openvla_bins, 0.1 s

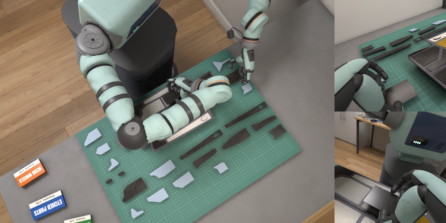R 17 -55 1013, -43 49 76, -52 -82 23, 21, tips 14 16 91, 14 62 92, 5 37 55. L 249 -134 1052, -44 47 77, -48 -84 23, 30, tips 13 -10 91, 13 -69 92, 5 -36 62. Base. Camera 1016, 0 -27 -96

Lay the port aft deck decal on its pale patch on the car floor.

128 128 129 128 128 128 21 128 128 128 128 128 128 128 128 128 128 129 131 128 128 128 96 128 128 128 128 128 128 128 128 128 128 128 128
